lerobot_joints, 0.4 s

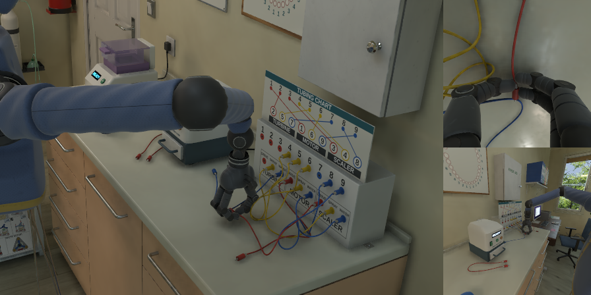R joints 113 45 -125 113 -68 8 -37, 704 -296 919, 0 0 -100, -98 -20 0, 1, tips 0 -14 158, 15 5 160, -15 13 160. Torso joints 686. Base. Camera 79 -1747 1909, 33 84 -44, 94 -34 5
{"j1.pos": 113.4, "j2.pos": 45.2, "j3.pos": -125.1, "j4.pos": 112.7, "j5.pos": -67.6, "j6.pos": 8.0, "j7.pos": -37.5, "grip.pos": 0, "thumb_x.pos": 0.0, "thumb_y.pos": -14.4, "thumb_z.pos": 157.8, "index_x.pos": 15.2, "index_y.pos": 4.7, "index_z.pos": 159.6, "middle_x.pos": -15.2, "middle_y.pos": 12.7, "middle_z.pos": 159.7, "t1.pos": 686.0, "forward.pos": 0.0, "left.pos": 0.0, "turn_left.pos": 0.0}

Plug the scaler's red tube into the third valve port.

{"j1.pos": 118.4, "j2.pos": 45.3, "j3.pos": -123.1, "j4.pos": 113.0, "j5.pos": -71.3, "j6.pos": 13.4, "j7.pos": -32.3, "grip.pos": 0, "thumb_x.pos": 0.0, "thumb_y.pos": -7.9, "thumb_z.pos": 154.8, "index_x.pos": 15.2, "index_y.pos": 0.1, "index_z.pos": 156.9, "middle_x.pos": -15.2, "middle_y.pos": 7.0, "middle_z.pos": 157.2, "t1.pos": 687.6, "forward.pos": 0.0, "left.pos": 0.0, "turn_left.pos": 0.0}
